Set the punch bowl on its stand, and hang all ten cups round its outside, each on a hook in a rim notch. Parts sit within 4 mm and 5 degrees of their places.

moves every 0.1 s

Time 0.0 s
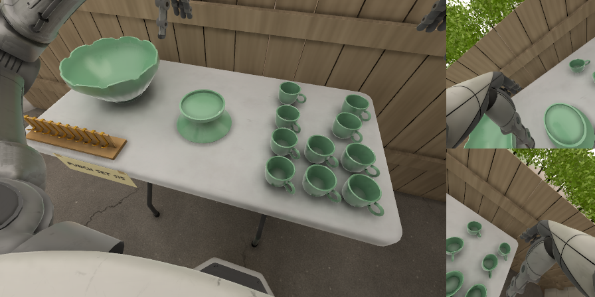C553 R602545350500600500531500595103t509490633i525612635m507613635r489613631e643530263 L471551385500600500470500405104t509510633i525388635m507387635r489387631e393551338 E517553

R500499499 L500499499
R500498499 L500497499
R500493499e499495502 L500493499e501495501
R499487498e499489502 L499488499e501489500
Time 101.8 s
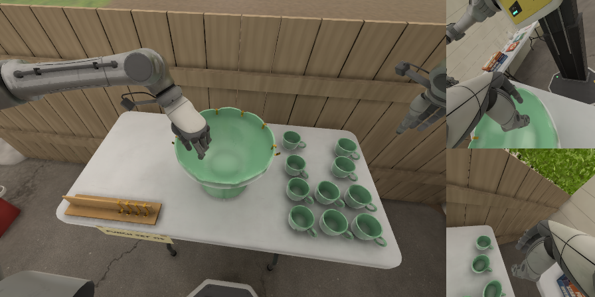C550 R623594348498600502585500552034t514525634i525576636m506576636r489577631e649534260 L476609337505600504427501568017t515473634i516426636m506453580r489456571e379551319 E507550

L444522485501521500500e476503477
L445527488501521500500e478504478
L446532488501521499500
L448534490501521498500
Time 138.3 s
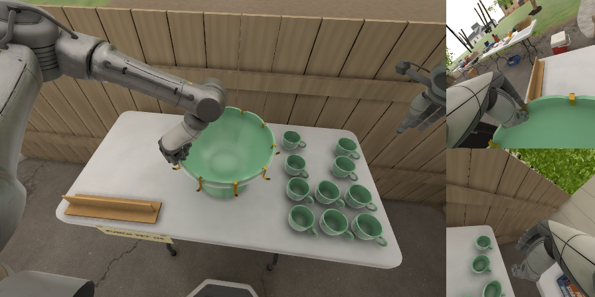C550 R623594348499600502585500552034t514525634i525576636m506576636r489577631e649534260 L465623342497600501587502549005t516465634i517437636m507452568r489454560e415537339 E507550

L498483499500499500500t499505500i499494500m500500502r500501502
L497476499500498499500t499509500i499489500r500501505
L494473500500496498500t499509500i499488500m500501507r500503507
L489473500501492497500m500501504r500502507
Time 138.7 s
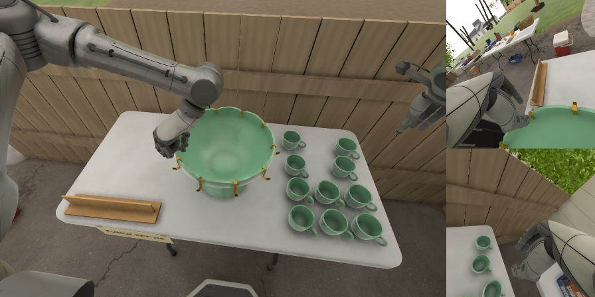C550 R623594348498600502585500552034t514525634i525576636m506576636r489577631e649534260 L464613343499600501584500554019t515474634i517426635m507452573r489456566e412531337 E507550

L481476501501486495500t500502500m500503505r500501506
L474479502501482495500m500501504
L467479503500480496500m500501504r500500502e466485480
L464477503500480498500e468484478
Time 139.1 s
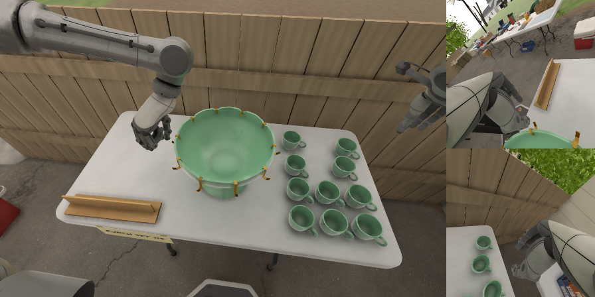C550 R623594348498600502585500552034t514525634i525576636m506576636r489577631e649534260 L453604344505600503567495574020t514475634i516424635m507454578r489457571e398524330 E507550

L464475504499481501500m500500502e472486479
L466475504497484503500m500499502e480489483
L473479503497489503500
L481485502498493503500
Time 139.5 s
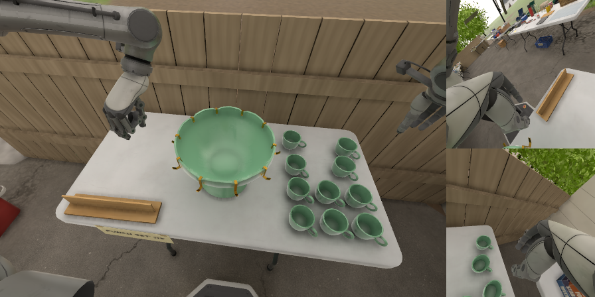C550 R623594348499600502585500552034t514525634i525576636m506576636r489577631e649534260 L440594346502600501550498587021t514475634i516424635m507454579r489457571e387518321 E507550

L490492501499496502500m500499501
L496497500
hold
hold
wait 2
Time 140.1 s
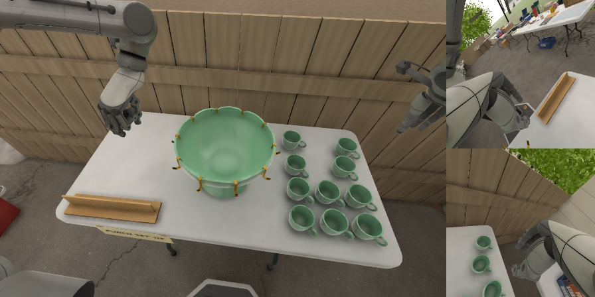C550 R623594348499600502585500552034t514525634i525576636m506576636r489577631e649534260 L438592346500600500548500588021t514475634i516424635m507453580r489457571e386517320 E507550

B500501504
B501502515
B502505529
B503507542
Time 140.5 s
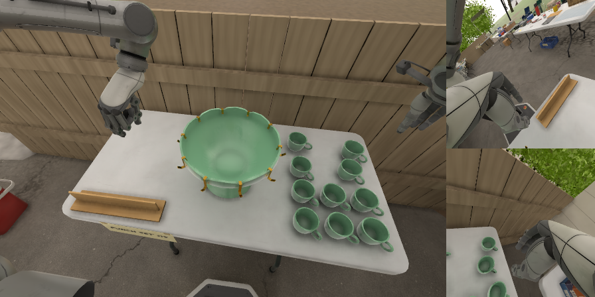C550 R623594348498600502585500552034t514525634i525576636m506576636r489577631e648534260 L438592347500600500548500588021t514475634i516424635m507453580r489457571e385518321 E507550

B503510553
B504511562
B504512569
B505513573
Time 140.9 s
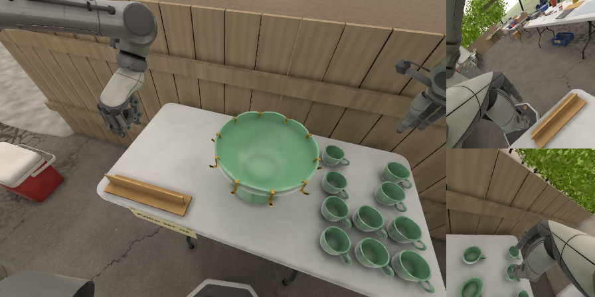C550 R623594348499600502585500552034t514525634i525576636m506576636r489577631e647534264 L438593346500600500548500588021t514475634i516424635m507453580r489457571e383517317 E507550

B505514575
B504513574
B504512570
B504511563
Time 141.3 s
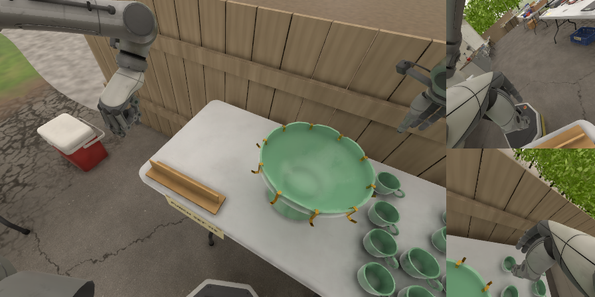C550 R623594348499600502585500552034t514525634i525576636m506576636r489577631e649534259 L438593346500600500548500588021t514475634i516424635m507453580r489457571e386517320 E507550

B503510553
B502508542
B502505530
B501503517
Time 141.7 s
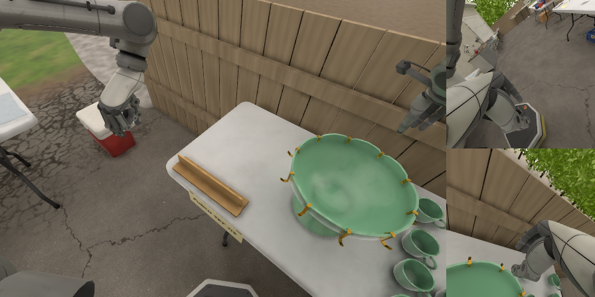C550 R623594348499600502585500552034t514525634i525576636m506576636r489577631e649534261 L438593346500600500548500588021t514475634i516424635m507453580r489457571e386517319 E507550

hold
hold
hold
hold
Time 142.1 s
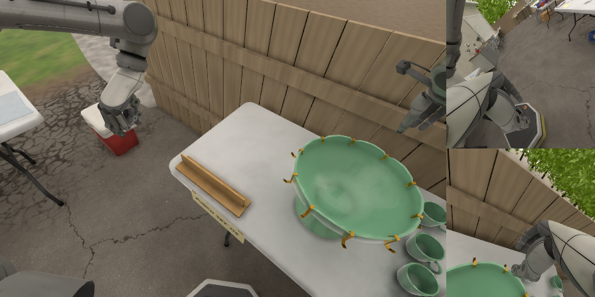C550 R623594348499600502585500552034t514525634i525576636m506576636r489577631e649534260 L438592346500600500548500588021t514475634i516424635m507453580r489457571e386518320 E507550

hold
hold
E492500
E469500
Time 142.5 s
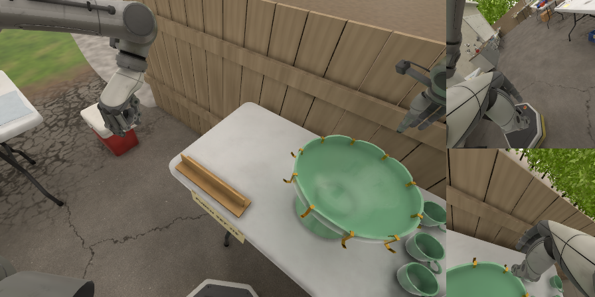C550 R622594349499600502585500553034t514525634i525576636m506576636r489577631e649534261 L437593346500600500548500588021t514475634i516424635m507453580r489457571e386517319 E506550

E436500
E404500
E383500
E377500
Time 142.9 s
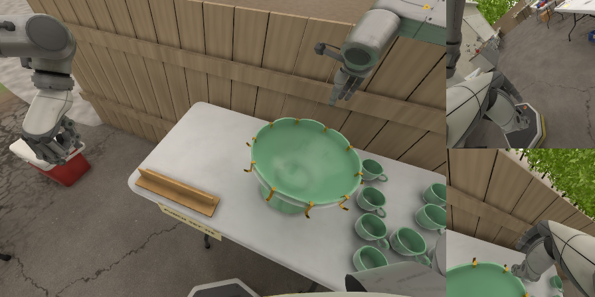C550 R575594383498600501562500578034t514525634i525576636m506576636r489577631e630534309 L402592319500600500515500599021t514475634i516424635m507453580r489457571e362517276 E487550

E389500
E417500
hold
hold
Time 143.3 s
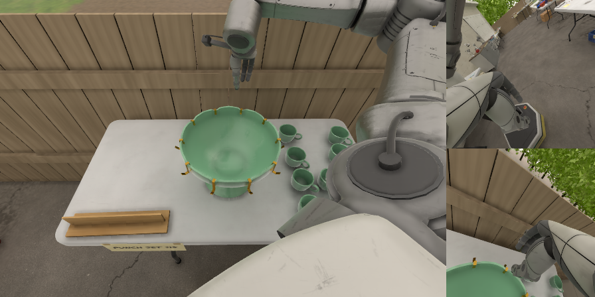C550 R510594401498600500527500596034t514525634i525576636m506576636r489577631e589534354 L376592274500600500475500597021t514475634i516424635m507453580r489457571e355518219 E464550

hold
hold
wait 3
Rt500499500i500502500
Rt499494502i500509502m500504501r500497499
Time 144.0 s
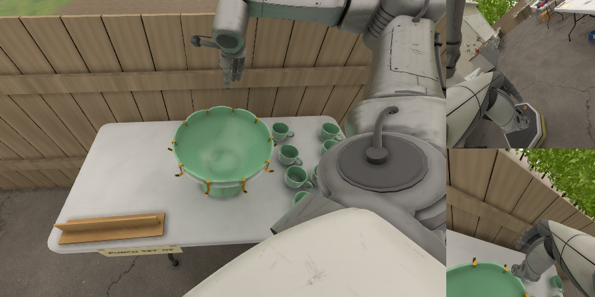C550 R505594401498600500524500597034t514525634i525576636m506576636r489577631e586534357 L374592271500600500473500596021t514475634i516424635m507453580r489457571e356518216 E462550

Rt497482502i500517502m500515501r499481488
Rt495472500i500528500m500525501r500469468
Rt496472497i500527497m500529499r501472448
Ri500518497m500522498r502487455
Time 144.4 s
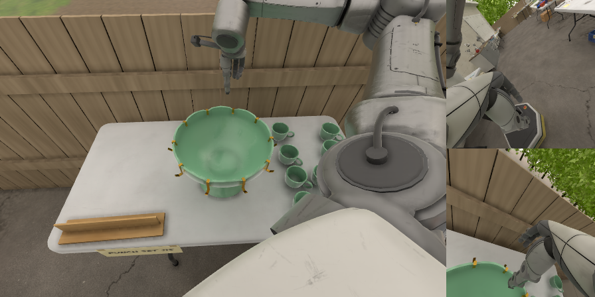C550 R505594401498600500524500597088t510499635i525605636m507601637r489545598e586534357 L374592271500600500473500596021t514475634i516424635m507453580r489457571e356518216 E462550

Ri500507499r501499475
Ri500502500r500501492
Rr500500497
R502501499500500501500t501506501i500495500m500496500
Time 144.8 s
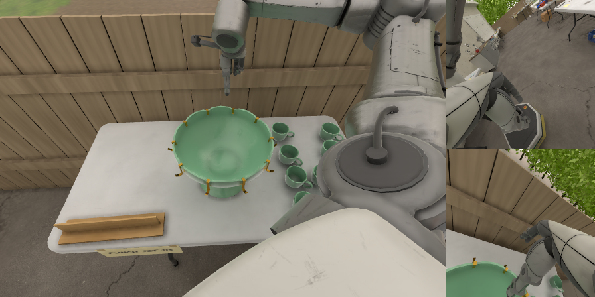C550 R505594401498600500524500597103t509490633i525612635m507612635r489543572e586534357 L374592271500600500473500596021t514475634i516424635m507453580r489457571e356518216 E462550

R506505501501500503500t501509501i500492500m500493500
R514512505502500505500t502511501i500490500m500490500
R523522509503500509500t502511500i500490500m500489500
R531530514504500513500t502511500i500490500m500489500
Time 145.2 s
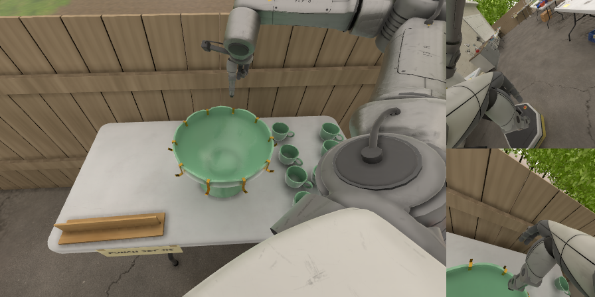C550 R511600404490599503524500597082t511503634i525600635m507602635r489543571e593534352 L375593271500600500473500596021t514475634i516424635m507453580r489457571e356517216 E462550

R537537517504499516500t502511500i500489500m500489500
R541542518504499517500t502511500i500489500m500489500
R543544517504499518500t502511500i500489500m500489500
R543545516504499519500t502510500i500489500m500489500
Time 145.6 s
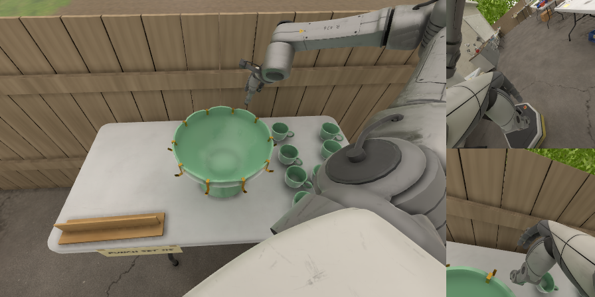C550 R526617412466594508523500597054t513516634i525586635m507588635r489543571e605533342 L374592271500600500473500596021t514475634i516424635m507453580r489457571e355518216 E462550

R543544515503499518500t501509500i500489500m500489500
R541541513501498517500t501508500i500495500m500490500
R536535510500498515500t500502500i500495500m500496500
R532530508500498513500t500502500m500497500
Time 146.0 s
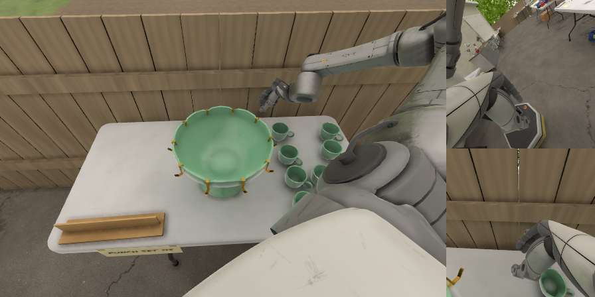C550 R542635418444583508519504598034t514526634i525577635m507576635r489543571e609537339 L374592271500600500473500596021t514475634i516424635m507453580r489457571e355518216 E462550

R531528509500498512500t500504499i500497499m500498499
R532527511498497512500t500501500i500499500m500498500
R534530510496495512500t500502500i500499500
R536531510494495512500t500509498i500495499m500496499r500501498
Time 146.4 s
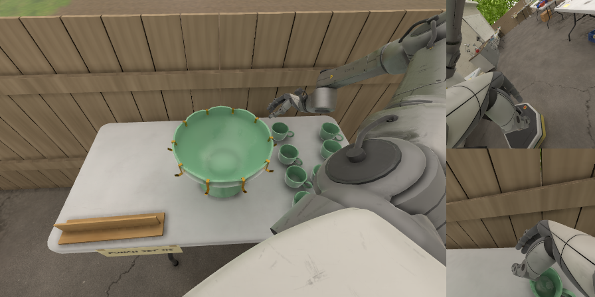C550 R555647423429571502512510599030t515527634i525574635m506574635r489543571e603543346 L374593271500600500473500596021t514475634i516424635m507453580r489457571e356518216 E462550

R537532509493495512500t500501500i500499500m500499500r500501500
R529525507494495509500t500498501i500501501m500501501r500500501
R519516504496497506500i500503501
R510507502498499503500
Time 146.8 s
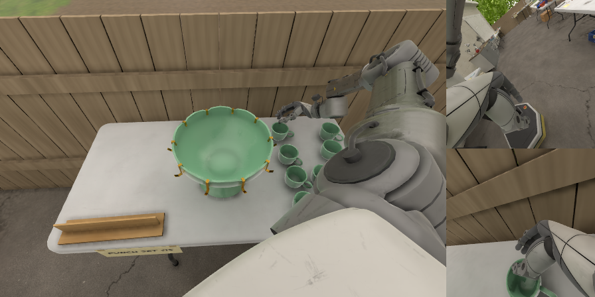C550 R567658425420559490503520598029t515528634i525574636m507574636r489543571e595560351 L374592271500600500473500596021t514475634i516424635m507453580r489457571e355518215 E462550

hold
R500498499500500500500
hold
Rt500502500i500499500m500499500
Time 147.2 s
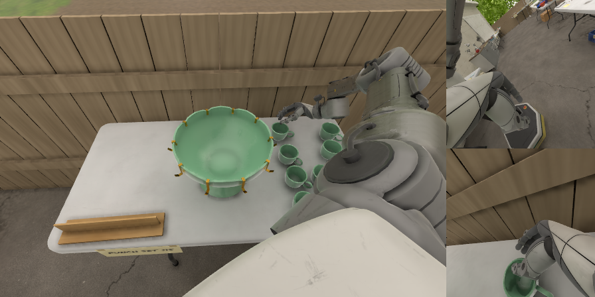C550 R568659426420559489502521598030t515527634i525574636m507574636r489543572e594562351 L374593271500600500473500596021t514475634i516424635m507453580r489457571e355518216 E462550

R500501499t501506500i500496500m500495500
R499503499t501507500i500495500m500494500
R499507500500501499500i500495500m500494500
R500510500t501505500i500495500m500494500
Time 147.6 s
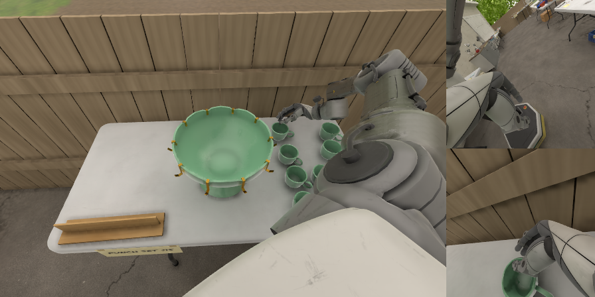C550 R568661426420559490503521598018t516534634i525569636m506568636r489543572e594564351 L374592271500600500473500596021t514475634i516424635m507453580r489457571e355518216 E462550

R500512500t501505500i500495500m500494500
R500513499t501505500i500494500m500494500
R500510499t501505500i500494500m500494500
R500507499t501505500i500494500m500494500
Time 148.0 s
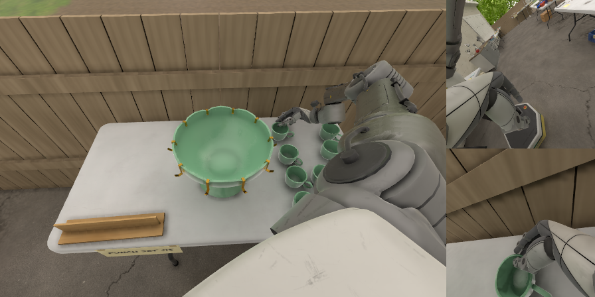C550 R568666426420559490503521598006t517540635i525562636m507561636r489543572e591570351 L374592271500600500473500596021t514475634i516424635m507453580r489457571e355518216 E462550

R499503498t501505500i500494500m500494499
Rt500500499i500494500m500499499
R500499498t501507497i499497498m500496497r500500499
Rt502515495i499495497m500493496r500500497
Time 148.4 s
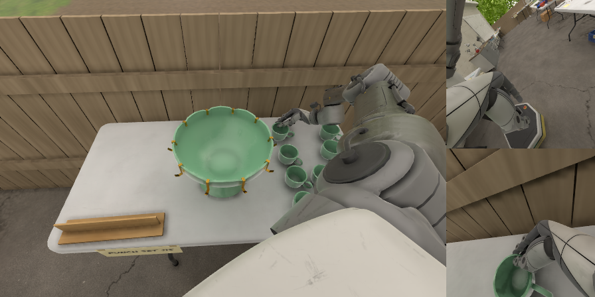C550 R568667426420559490503521598001t517540634i526557636m507558635r489543571e591572352 L374592271500600500473500596021t514475634i516424635m507453580r489457571e355518216 E462550

R500499499t502520492i498494496m499491495
Rt502518493m499491496r500500497
Rt501517494i498493497r500500497
Rt501516494r500500497
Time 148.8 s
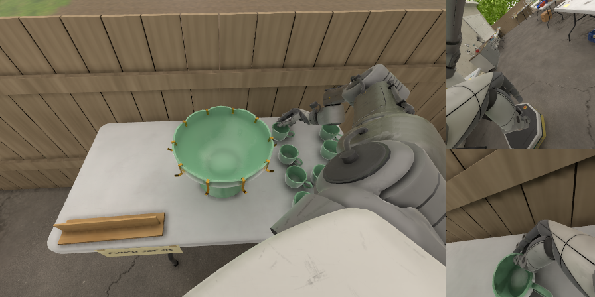C550 R568668426420559490503521598000t517543634i525558635m507558635r489543567e590572351 L374592271500600500473500596021t514475634i516424635m507453580r489457571e355518216 E462550

Rt501516494r500500497
Rt501516494r500500497
Rt501516494r500501497
Rt501516494r500501497
Rt501516494
R500498499t501516494r500501498
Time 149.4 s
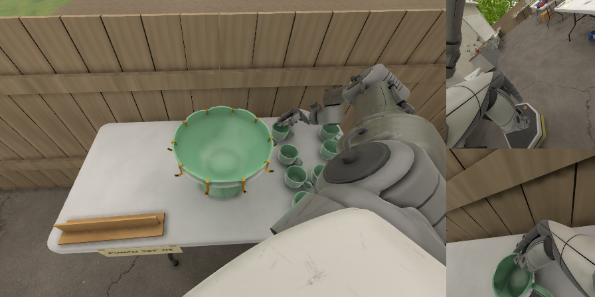C550 R568668426420559490503521598000t517543634i525558635m507558635r489545562e591572351 L374592271500600500473500596021t514475634i516424635m507453580r489457571e355518216 E462550

Rt501516494
Rt501516494r499502499
Rt501516494
Rt501516493
R500497499t500516493
R500493499t500516494m499490495
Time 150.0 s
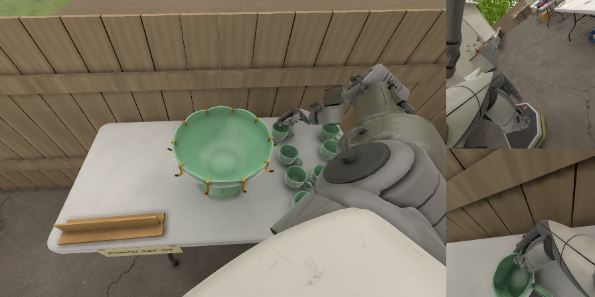C550 R568668426420559490503521598000t517543634i525558635m507558635r489547560e590572351 L374592271500600500473500596021t514475634i516424635m507453580r489457571e355518216 E462550

R500487498t500516494
R500479498t500516494
R500472498t500517494
R499465499t500517494
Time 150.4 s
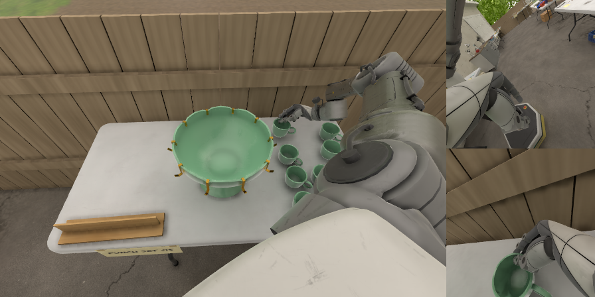C550 R568660426420559490503521598000t517543634i525557635m506558635r488547560e594563351 L374592271500600500473500596021t514475634i516424635m507453580r489457571e355518216 E462550

R499462499499501502500t500517494
R497463499497503505500t500517494
R495465499496505508500t500517493
R492469499494508513500t500517493
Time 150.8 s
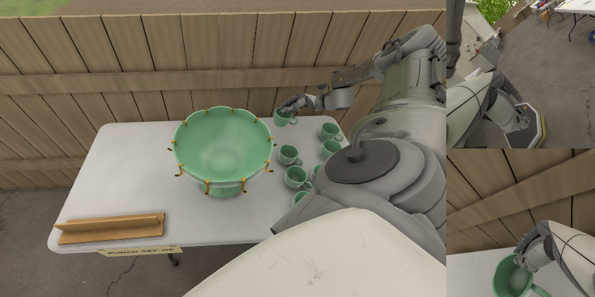C550 R567645427416554492507524597000t517543634i525558635m506558635r488547560e599550349 L374592271500600500473500596021t514475634i516424635m507453580r489457571e355518216 E462550

R490473499492511516500t500517493
R488477500491513519500t500516494
R487479500491513520500t500516494
R488482499491513520500t499516494
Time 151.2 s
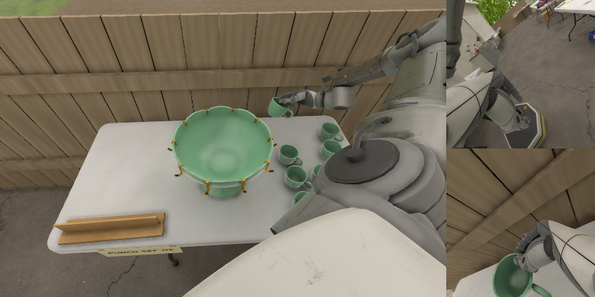C550 R561634428404529504515539591000t517543634i525558635m506558635r488547560e602546347 L374592271500600500473500596021t514475634i516424635m507453580r489457571e355518216 E462550

R487482500490513520500t499516494
R486484500490513520500t499516494
R486484500490513520500t499516494i499494498e501499499
R486485500489513520500t499516494e500500501
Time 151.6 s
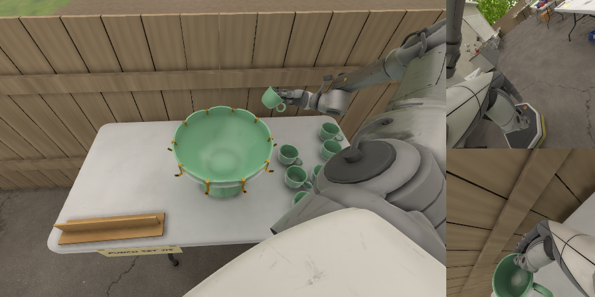C550 R555626429402502521518557580000t517543634i525558635m506558635r488547560e604545345 L374592271500600500473500596021t514475634i516424635m507453580r489457571e355518216 E462550

R486485501489513521500t499516494
R486485501490513520500t499516493
R486486501490512520500t499516493
R485486501490512520500t499516494
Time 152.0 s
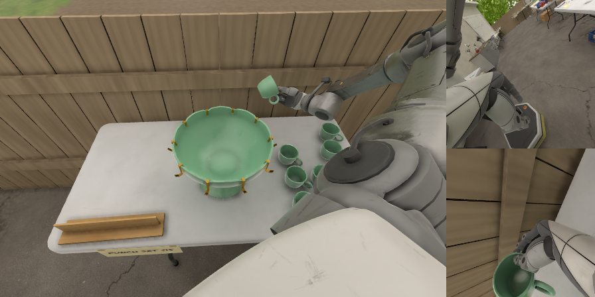C550 R550619431412478541513573567000t517544633i525558635m506558635r488547560e605544344 L374593271500600500473500596021t514475634i516424635m507453580r489457571e355518216 E462550

R485486502489512520500t499516494i498493497
R485486502489512520500t498515494
R485486502489512520500t498515494
R484486502490512520500t498515494
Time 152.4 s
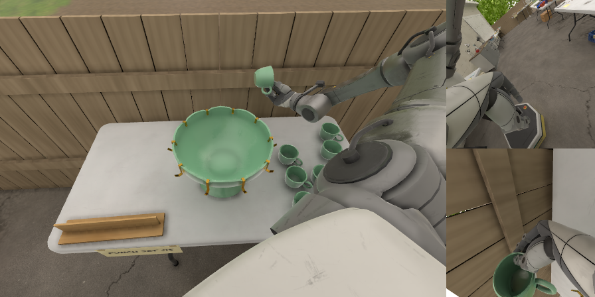C550 R544613434430462561500585552000t518544633i525558635m506558635r488547560e605544343 L374593271500600500473500596021t514475634i516424635m507453580r489457571e355518216 E462550

R484486502490511520500t498515494i499492497
R484486502489511520500t498515495
R484487502489512519500t498515494
R484487502489512519500t498515494e494501505
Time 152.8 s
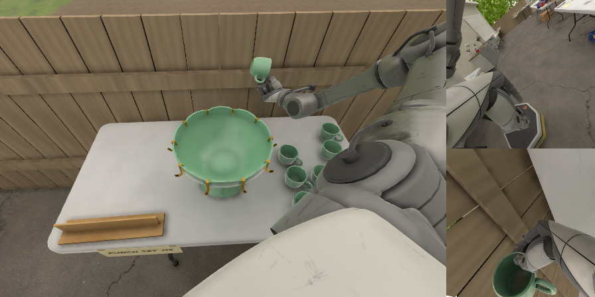C550 R538608436455456578482590540000t518544634i526558635m506558635r488547560e605545344 L374593271500600500473500596021t514475634i516424635m507453580r489457571e355518216 E462550

R484487503489512520500t498515494e493501506
R483487503489512520500t498515494e493502506
R482488503489512519500t498515495e490503508
R482490503489512519500t497515495
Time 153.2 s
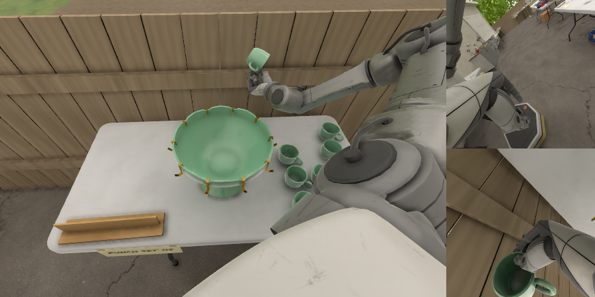C550 R532603439483462591462587530000t518544633i526558635m506558635r488547560e602545346 L374592271500600500473500596021t514475634i516424635m507453580r489457571e356517216 E462550

R482491503490513519500t497515495
R480493502490514519500t497515494
R479494502490514519500t497515494
R477498501490514518500t497515494
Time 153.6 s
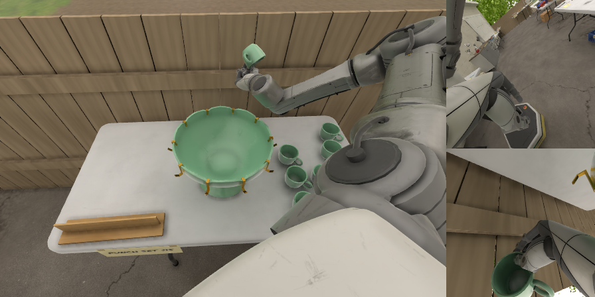C550 R525602441511475596443578527000t518544634i526559635m506557635r488547560e597548351 L374593271500600500473500596021t514475634i516424635m507453580r489457571e356518216 E462550

R476501501491515518500t497514494
R474503500491517518500t497515494m500491496
R473505500491517518500t497515494
R472508500492518518500t497515494
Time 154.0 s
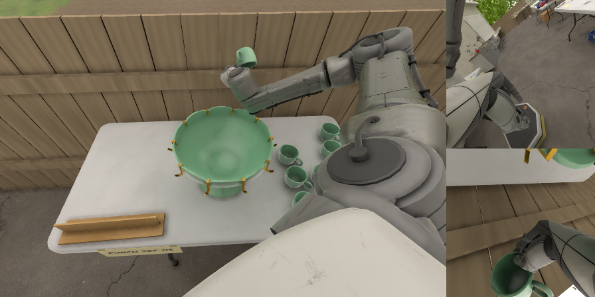C550 R515604442538496592431565532000t518544634i526559635m507557635r488547560e586554357 L374593271500600500473500596021t514475634i516424635m507453580r489457571e356518216 E462550

R472510500492518517500t497515494e461519516
R471510500492518517500t497515494
R471511499492519517500t497515494
R471512498492519516500t497515494
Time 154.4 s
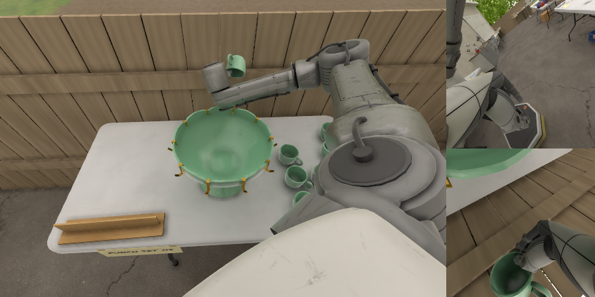C550 R504611442561519577426550545000t517544634i526559635m507557635r488547560e570562363 L375592271500600500473500596021t514475634i516424635m507453580r489457571e356517216 E462550

R472514497492519516500t497515494
R472515496492519516500t497515494
R473517495492519515500t497515494
R473519493493519515500t497515494
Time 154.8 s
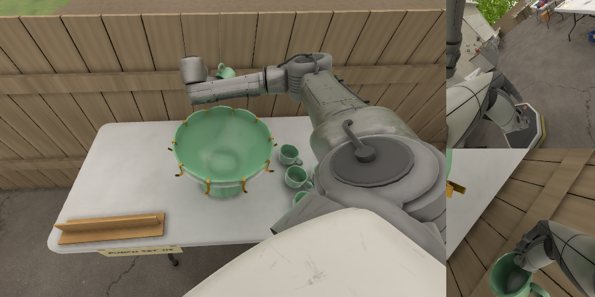C550 R493619440573544553431540561000t517544634i526559635m507557635r488547560e553570365 L375592271500600500473500596021t514475634i516424635m507453580r489457571e356517215 E462550

R474520490493519515500t497515494
R475522487493520514500t497515494
R476524484494521514500t497515494m499492496e462515495
R476525480494521513500t497515494
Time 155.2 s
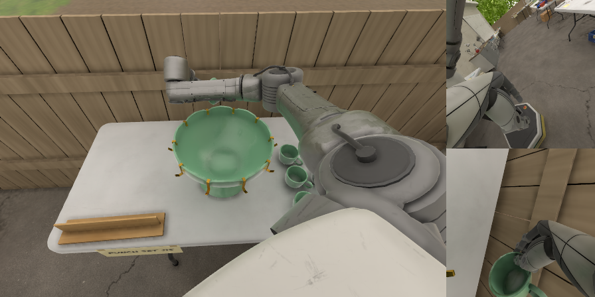C550 R482631434573564525445534576000t517544634i526559635m507557635r488547560e538578364 L375592271500600500473500596021t514475634i516424635m507453580r489457571e356517215 E462550

R478524477494520513500t497515494
R482522476495518511500t497515494
R486518477496516509500t497515494
R491512482497511506500t497515494
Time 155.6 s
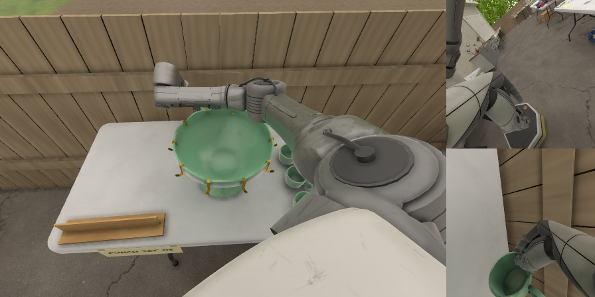C550 R473641423564577500462532587000t517543634i526558635m507557635r488547560e529585360 L375593271500600500473500596021t514475634i516424635m507453580r489457571e356517215 E462550

R495506488498507504500t497515494
R498502494t497515494
Rt497515494
Rt497515494
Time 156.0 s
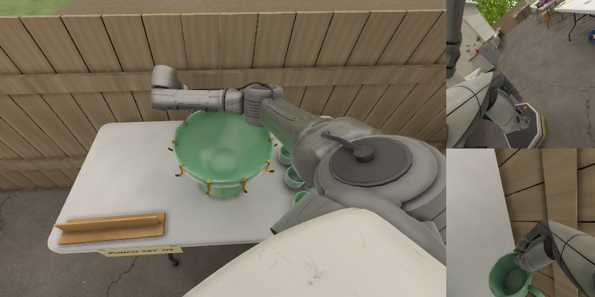C550 R471643420561579494466532588000t517543634i526558635m507557635r488547560e528587360 L375593271500600500473500596021t514475634i516424635m507453580r489457571e356517215 E462550

Rt497515494
Rt497515494
Rt497515494
Rt497515494
R502499499t497515494
Rt497515494
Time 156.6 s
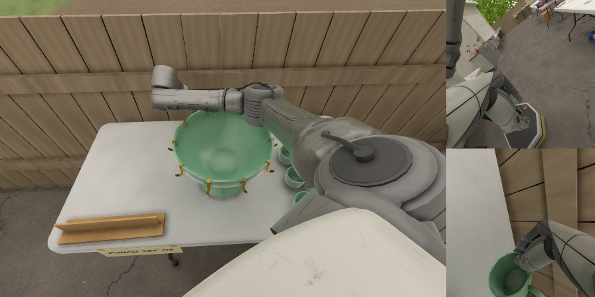C550 R471644420561579494466532588000t517543634i526558635m507557635r488547560e528587360 L375593271500600500473500596021t514475634i516424635m507453580r489457571e356517215 E462550

Rt497515494
Rt497515494
Rt497515494
R501499497t497515494
R502500493500498499500t497515494
